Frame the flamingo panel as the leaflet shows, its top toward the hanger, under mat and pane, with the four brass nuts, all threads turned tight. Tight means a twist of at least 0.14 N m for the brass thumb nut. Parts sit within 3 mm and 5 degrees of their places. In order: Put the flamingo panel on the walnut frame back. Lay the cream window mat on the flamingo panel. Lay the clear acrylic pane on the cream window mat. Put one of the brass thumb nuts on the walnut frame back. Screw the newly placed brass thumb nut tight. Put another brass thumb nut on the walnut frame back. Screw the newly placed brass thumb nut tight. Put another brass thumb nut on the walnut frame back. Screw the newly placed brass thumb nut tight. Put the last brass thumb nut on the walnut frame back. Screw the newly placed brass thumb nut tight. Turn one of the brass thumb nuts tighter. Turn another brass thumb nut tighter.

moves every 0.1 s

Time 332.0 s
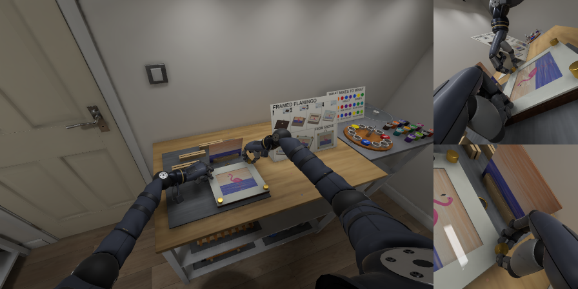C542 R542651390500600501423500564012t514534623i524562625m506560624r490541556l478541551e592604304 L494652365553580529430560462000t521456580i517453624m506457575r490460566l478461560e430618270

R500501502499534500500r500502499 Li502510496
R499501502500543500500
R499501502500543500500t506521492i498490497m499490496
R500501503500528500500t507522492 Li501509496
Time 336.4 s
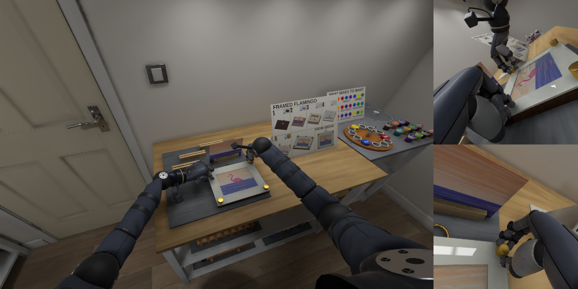C542 R542650390499600501514499599009t507535623i526557625m505559625r490541558l478541553e584614300 L494652365554579529430561462000t521456580i520453624m506457575r490460566l478461560e431618270

Li500511495
hold
Rt509517494i497492497m501491496
R501502503t500503499i499499499m501499499 Li502512495
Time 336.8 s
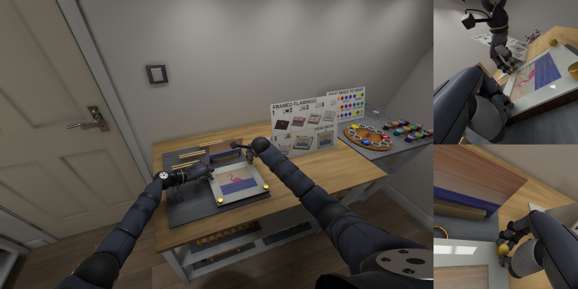C542 R541650390500600501516500599010t509534623i526557625m504559625r490541557l478541552e583614300 L494652365553580529430561463000t521456580i518454624m506457575r490460566l478461560e431618270

R501502503500498500500t499499500i500501500m500501500l500500501
R501501503500494500500t499498500i500502500m499502500
R500500502499487499500t500497500i500503500m499504500 Li502510496
R500500502499476499500t501495500i500507500m500506500r500500502l500499501
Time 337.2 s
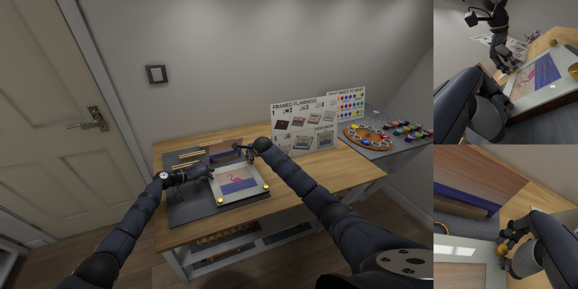C542 R542650390500600500506500600016t508531623i526561625m504562625r490541557l478541553e585613300 L494652365553580529430560463000t521456580i518455624m506457575r490460566l478461560e430618270

R499501502500474500500t504494501i500508500m501506500r500498503l501498503 Li502509496
R500501502500484501500t505496501i498506500m502504500r500499505l500500503 Li501509496
Rt505498501l500501503 Li500509496
Rl500500503
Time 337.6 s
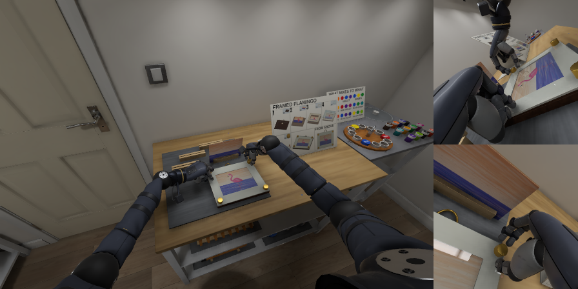C542 R542650390500600501481499598028t513525624i524569625m506568625r490540562l478541556e590610299 L494652365553580529430560462000t521456580i521454624m506457575r490460566l478461560e430618270

Rt502500500i499500500r500500502
Rr500500502 Li501509496
Rt501503500i500498500m500498500r500500503l501499502
R499503503t501505500i500496500m500495500
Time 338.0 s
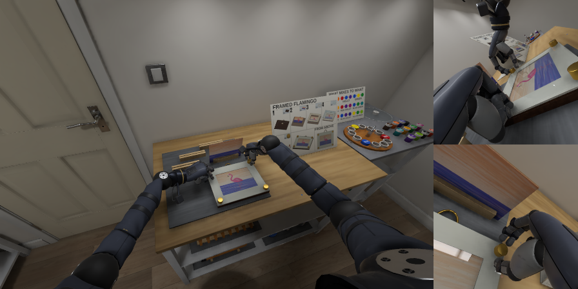C542 R542650390500600501481499598027t514526624i524568625m506568625r490540564l478540559e590610300 L494652365553580529430561463000t521456580i517453624m506457575r490460566l478461560e430618270

R499504502i500496500
R500504502t500504500i500495500m500495500
Rt500504500i500495500m500495500
R500503503i500495500m501500500 Li502511496
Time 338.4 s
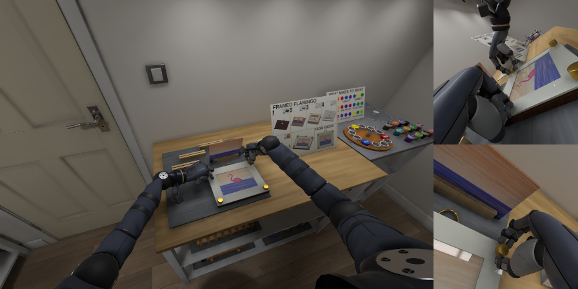C542 R542650390500600501481499598017t515531624i524563625m506563626r490540566l479539560e590610300 L494652365553580529430561463000t521456580i517452624m506457575r490460566l478461560e430618270

R500504503i500499499m500498499
Rt501514495i499494497m500493496r500501498l500500498
Rt503525490i498489496m499487494r500500497 Li501510496
Rt503530487i497486495m499485493r500500497l501500497
R500503503500502500500t503528488r500500497
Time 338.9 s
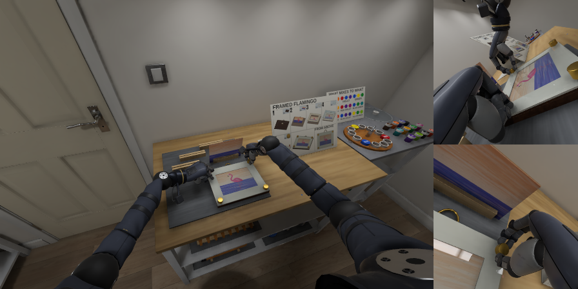C542 R542650390500600500481500598013t516533624i524561625m506561625r490540563l479539558e590610300 L494652365553580529430561463000t521456580i517452624m506457575r490460566l478461560e430618270

R500503503500517500500r500500497l501501497
R500503503499536500500t503528488r500500497
R500503503499546500500r500500497l500500498
R501503503500548499500t507528488r500501497l500500498
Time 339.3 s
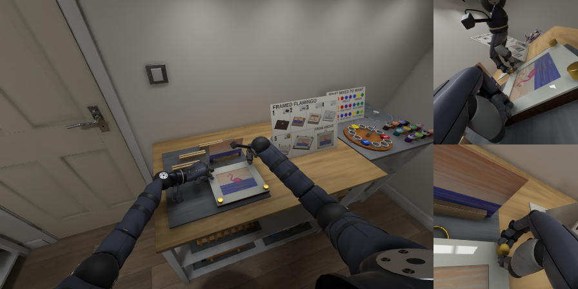C542 R541651390499600500524500597012t510534623i523559624m506562625r490540560l479540554e581615300 L494652365553580529430560463000t521456580i517452624m506457575r490460566l478461560e430618270

R502502503500533499500
R502502502500514499500t512528488m499484493l500501498
Rt513528488i498490496r499501498
hold
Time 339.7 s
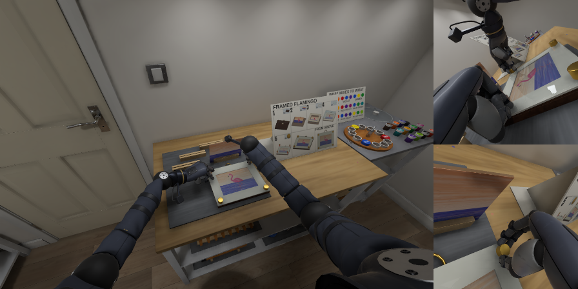C542 R541651390500600501552499586011t509534623i524559624m507562625r490541557l479541552e573617302 L494652365553580529430561463000t521456580i517452624m506457575r490460566l478461560e431618270

Rt512524491i498491497m498486494l500501499
R502502502499499500500t505510497i499496499m499494498r500500501 Li501509496
Rt500499500i499500500m501501500l500500501
R502501503499496500500t499498500i499502500m501503500l500499501
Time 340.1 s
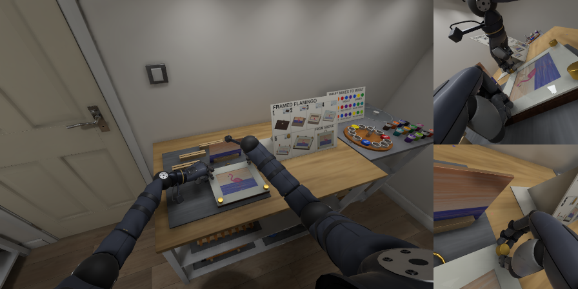C542 R541651390500600501551499586013t509533623i524560625m506562625r490541557l478541552e573616302 L494652365553580529430561463000t521456580i517452625m506457575r490460566l478461560e431618270

R501501502499492500500t499497500i499503500m501504500 Li501511496
R500500502500482500500t500497500i500503499m500504500 Li501510496
R500501502500472500500t503494500i500505500m500504500r500499502l501500502
R500501502500477500500t504495501i500506500r500498503l500500503 Li501510496
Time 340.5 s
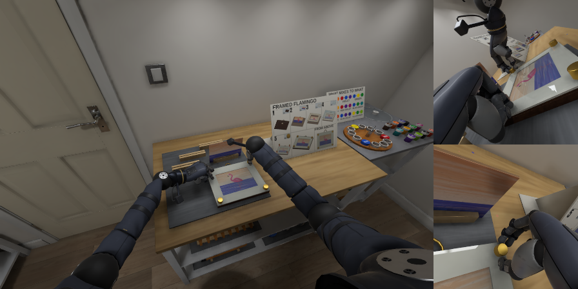C542 R542650390500600500528500596023t509529623i524565625m507567625r490541558l478541553e579615300 L494652365553580529430561463000t521456580i517452625m506457575r490460566l478461560e430618270

R499501502500489500500t505497501i500504501r500499506l500499503
Ri500501500
Ri500499500m499500500l500500502
R500502503t501500500i500499500r500500502l501500502
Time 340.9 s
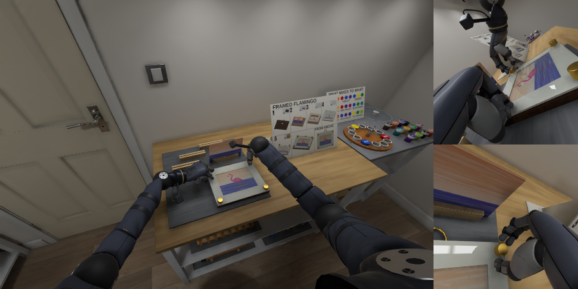C542 R542650390500600501519499598028t514525624i524569625m507569625r490540564l478540556e582615300 L494652365553580529430561463000t521456580i517452624m506457575r490460566l478461560e430618270

Rt501500500r500500502
Rt501505500i500496500m500496500r500500502l501499503
R499503502
Rt500505500i500496500m500496500
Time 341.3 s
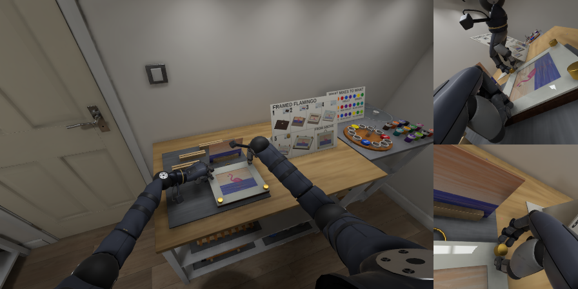C542 R542650390500600501519499598021t515529624i524565625m506566625r490540566l479539559e582615300 L494652365553580529430560463000t521456580i517453624m506457575r490460566l478461560e430618270

R500504502t500504500i500496500m500496500 Li501509496
R500504503t500504500i500496500m500496500
Rt500499500i499500500m500495500
R500504503499501500500t501509498i499497499m500497499r500500499l500500499 Li501510496
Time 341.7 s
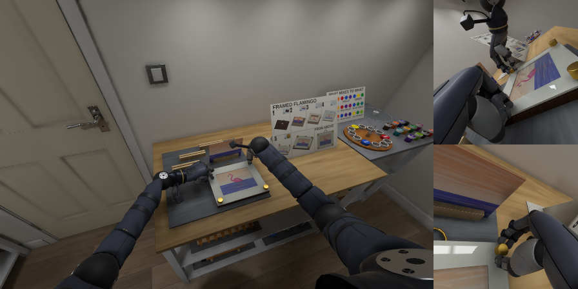C542 R542650390500600501519499598017t515531625i524563625m506562626r490540566l479539560e582615300 L494652365553580529430561463000t521456580i517451625m506457575r490460566l478461560e430618270

Rt502521493i498491497m500493496r500500497l500500498
Rt504531487i498486495m499488494l501500497 Li502511495
R500503503500500500500i498486495m499488494r500500497 Li501511496
R500503503500508500500t503529487i498485495m500487494r500500497l501501497
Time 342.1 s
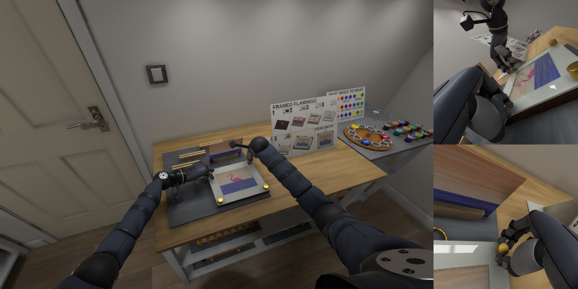C542 R542650390500600500520500598012t515534624i523562625m505561625r490540563l479539557e581615300 L494652365553580529430561463000t521456580i517451625m506457575r490460566l478461560e430618270

R500503503500526500500m500487494r500500497e480504506 Li502512495
R500503503500542500500r500500497l500500498 Li502511496
R500503503500548500500t506528488r500500497l500500498 L498517500
R501502503499541499500
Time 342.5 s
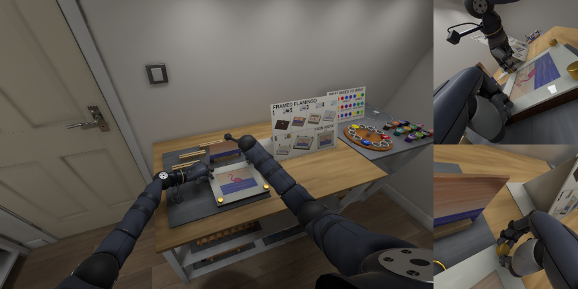C542 R541650390499600501566500575010t508535623i524559625m506562625r490540560l479540554e568616304 L494652365553580529430561463000t521456580i517451625m506457575r490460566l478461560e431618270

R501502502499523499500t513528488m500485493r500501498l500501498 Li502512495
Rt515528488r500501498l500501498
hold
R500502502t516528488i497487495m499487494r500501499l500501499
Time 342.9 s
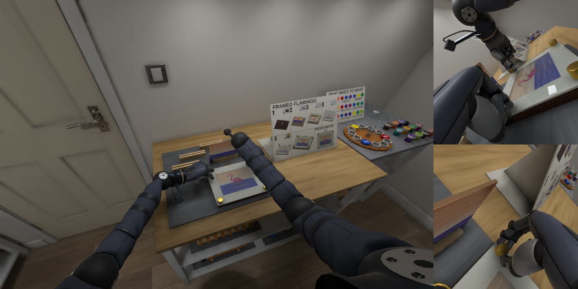C542 R541651390500600501580499560010t507535623i524559625m506560624r490541557l478541552e562616306 L494652365553580529430561463000t521456580i517451625m506457575r490460566l478461560e430618270

Rt510518494i498492497m499492496 Li502512495
Rt501503499i499499499m500499499r500500501l500500501
Rt499499500i500501500m501502500l500499501
Rt500497500i500502500m501503500
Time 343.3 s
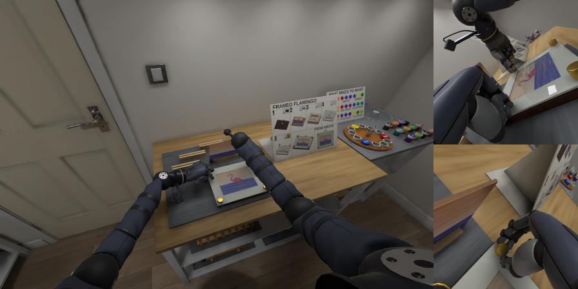C542 R542650390500600501580499560013t507534623i525561625m506561624r490541558l478541552e562616306 L494652365553579529430561463000t521456580i517451625m506457575r490460566l478461560e430618270

Rt500496500i500503500m500504500
Rt502493500i500506500m500507500r500500501l501500501 Li502513495
Rt505488501i500512500m500511501r500500503l501499504
Rt506491501i499508500m500507501r500499503
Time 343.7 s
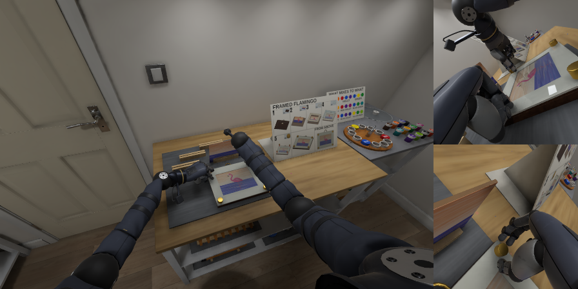C542 R542650390500600501580499560031t510525624i525571625m506571625r491541560l479540555e562616306 L494652365553580529430561463000t521456580i517453624m506457575r490460566l478461560e430618270

Rt506493501l500499502 Li502511496
Rt506495500r500500502l500500502
R499500502t505496500r500500502l500500502
R500493503 L498517500
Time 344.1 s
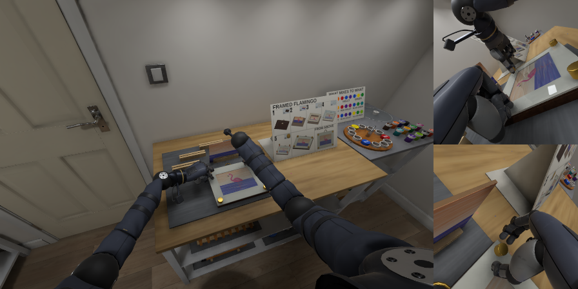C542 R541650390500600501580500560039t517519624i524572625m506572625r491540563l479539557e562616306 L494652365553580529430561463000t521456580i517452625m506457575r490460566l478461560e430618270

R501486502500497500500t499501500r500500502l500500502
R502485498500490500500t498503500r500500502
R503489494499481500500
R503494490499471500500r499500502e537502485
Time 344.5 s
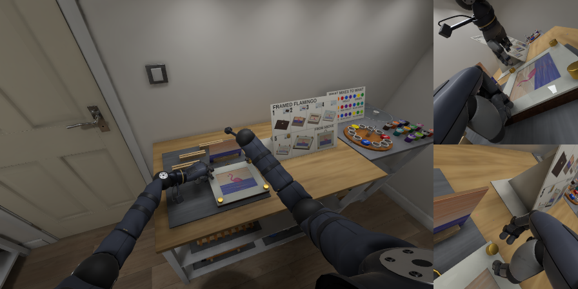C542 R542643388500600500566500575036t516521624i524572625m506572625r491540565l478539559e568616305 L494652365553580529430561463000t521456580i517452625m506457575r490460566l478461560e430618270

R504498488500466500500e545501481
R505501487500464500500
R505501487499463500500
R505501487499463500500
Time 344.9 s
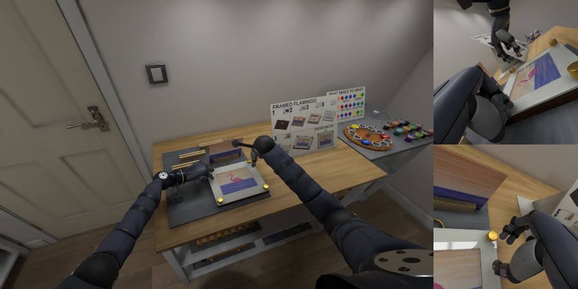C542 R544642381501600501517499599036t515521624i524572625m506572625r490540566l478539559e586615296 L494652365553580529430561463000t521456580i517452625m506457575r490460566l478461560e430618270

R505501487499463501500
R505501488499464501500
R505501488500464501500
R505500488500464501500
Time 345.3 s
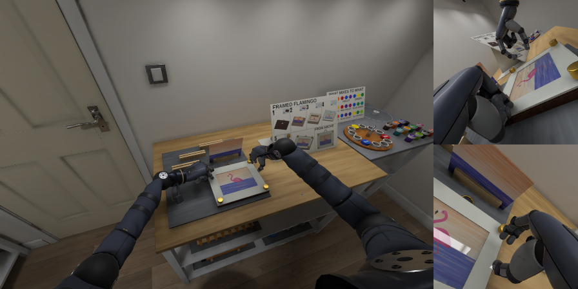C542 R547642375501600501464499593036t515521624i524572625m506572625r490540566l478539559e602608290 L494652365553580529430561463000t521456580i517452625m506457575r490460566l478461560e430618270

R505500488499463501500
R505501488499463501500
R505501488499464501500
R505501488499464500500
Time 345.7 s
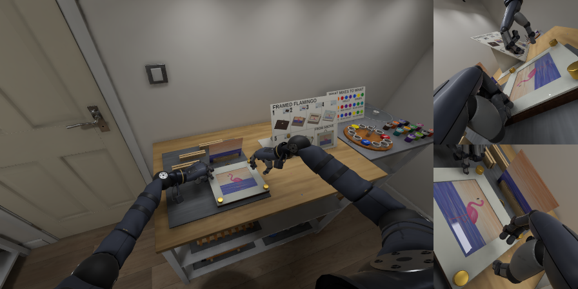C542 R549641368500600500421500561036t515521624i524572625m506572625r490540566l478539559e611599289 L494652365553580529430561463000t521456580i517452625m506457575r490460566l478461560e430618270

R505501488499464500500
R505501488499463501500
R505502488499463501500
R504501488499464500500
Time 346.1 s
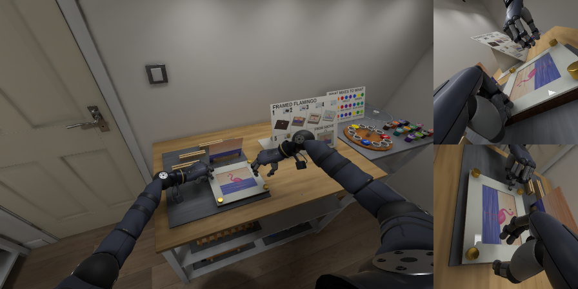C542 R551641362500600500401500510036t515521624i524572625m506572625r490540566l478539559e610597292 L494652365553580529430561463000t521456580i517452625m506457575r490460566l478461560e430618270

R504502488499464500500 Li502511495
R504502488499463500500
R505502488499464500500
R504502489499466500500 Li502513494
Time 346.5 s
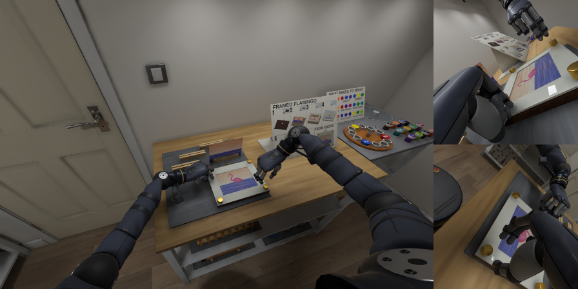C542 R553641355499600500409500458036t515521624i524572625m506572625r490540566l478539559e606596298 L494652365553579529430561463000t521456580i518451625m506457575r490460566l478461560e430618270

R504505491499472499500
R502510495499483499500 Li500513494
R501514498499493500500 Li495512495
R501514501500498500500 Li496512494
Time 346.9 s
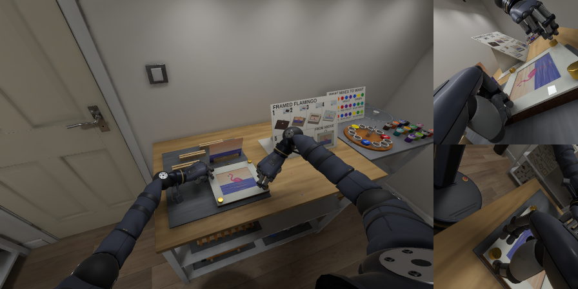C542 R554645352499600500421499439036t515521624i524572625m506572625r490540566l478539559e603597301 L494652365553579529430561462000t521456580i517451625m506457575r490460566l478461560e430618270

R500515503 Li502514494
R499515503 L499516501
R499512502 L498516500i503514494
R500507502
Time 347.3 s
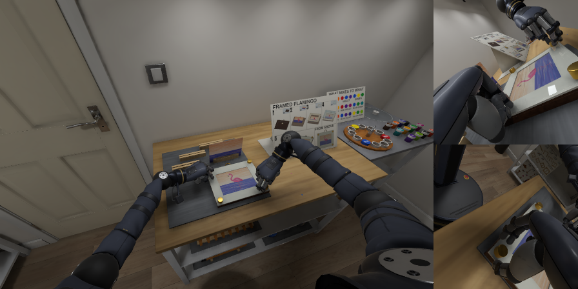C542 R554650352500600500421500439036t515521624i524572625m506572625r490540566l478539559e602599300 L494652365553579529430561463000t521456580i517452625m506457575r490460566l478461560e430618270

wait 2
Li503514494
hold
R500501502
R500500502
hold
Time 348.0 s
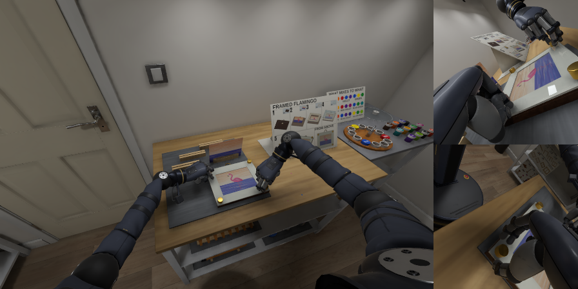C542 R554650352500600500421500439036t515521624i524572625m506572625r490540566l478539559e602599300 L494652365553580529430561463000t521456580i517452625m506457575r490460566l478461560e430618270

hold
hold
Rt500503500i500497500m500495500
R500502503
R500503503t499503500i500497500m500495500
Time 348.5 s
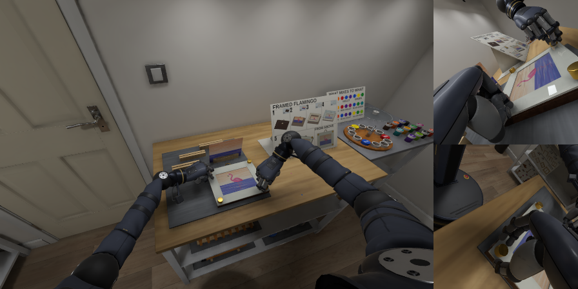C542 R554650353500600500421500439030t516524624i524570625m506568625r490540566l478539559e602599300 L494652365553580529430561463000t521456580i517452625m506457575r490460566l478461560e430618270

Rt499503500i500497500m500495500
R500503503i500497500m500495500
Rt500503501i500497501m500495500
Rt500503501i500497501m500495500
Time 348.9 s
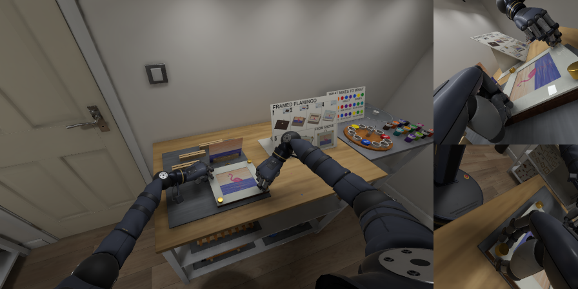C542 R554650353500600500421500439023t515527624i524567626m506563626r490540566l478539559e602599301 L494652365553580529430561463000t521456580i517452625m506457575r490460566l478461560e430618270

Rt500504500i500496500m500500499
R500502502500501500500t500506500i500494500m500501500 L498517500
Rt500506500i500494500
Rt500505500i500494500 Li503514494
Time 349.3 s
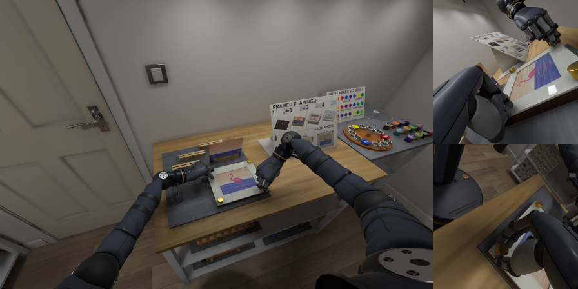C542 R554650353499600500420500439017t515531625i524562626m506564626r490540566l478539559e602599300 L494652365553579529430561463000t521456580i517452625m506457575r490460566l478461560e430618270

R500502502499503500500t501507498i499496499m500496499
R500503503499520500500t502518493i498491496m500491496r500501498l501500498
R500503502500538500500t504529488i497486494m499486494r500500497
R500502502500547500500t504530487i497485494m499486494l501500497
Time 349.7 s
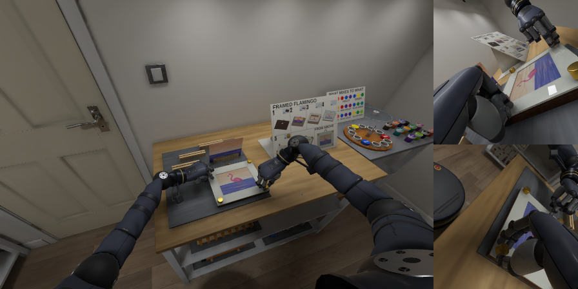C542 R554650353500600500404500473012t513534624i524560625m506561625r490540564l479539557e607599295 L494652365553579529430561463000t521456580i517452625m506457575r490460566l478461560e430618270

R499501503500545500500t505530487i497485494m499486494r500500497
R499501503500528500500r500500497l501500498
R499501503500510500500r500500497l500500498
R499501504500502500500t507529487m501487494r500500497l500500498
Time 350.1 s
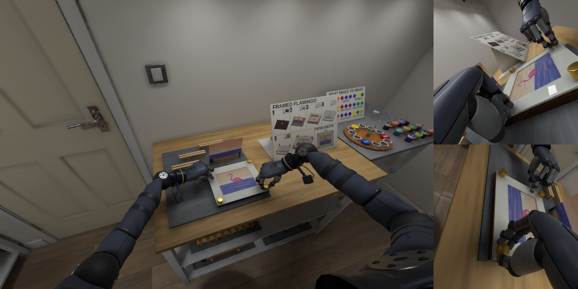C542 R554650353500600499400500507011t513534624i525559625m505560625r490540560l479540554e614598286 L494652365553580529430561463000t521456580i517452624m506457575r490460566l478461560e430618270

hold
Rt505523491i497489496m500490496l500500499
Rt501508498i499496499m499496499r500500501
R499500502500498500500t499499500i500501500m499501500l500500501
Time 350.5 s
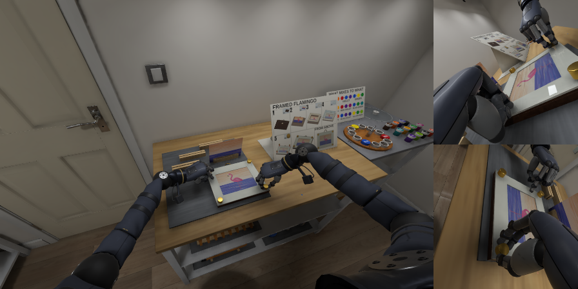C542 R554650353499600500400499507012t514533624i525560625m505560625r490540560l478540553e614598286 L494652365553580529430561463000t521456580i517452624m506457575r490460566l478461560e430618270

R499500503500495500500t499498500i500502500m500502500
R499500503500490500500t499497500i500503500m500503500
R499500502500480500500t500497500i500503500m500504500
R500500502500472499500t501494500i499506500m500505500r500500502l501500502
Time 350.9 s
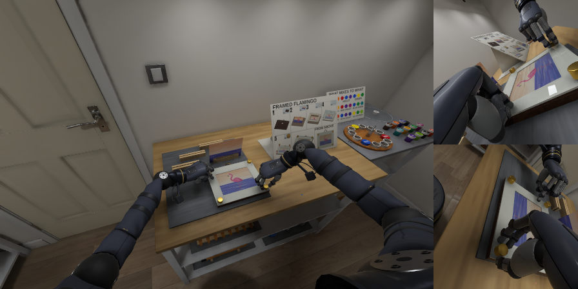C542 R554650353499600501401499485020t513529624i525564625m505565625r490540560l478540554e612598289 L494652365553580529430561463000t521456580i517452624m506457575r490460566l478461560e430618270

R500500503499480499500i499505500m501504500r500501504l501500504
R499501502499492500500t501497500i499503500
Rr500500503l500500502
Rt501500500m501501500r500500502l500500502
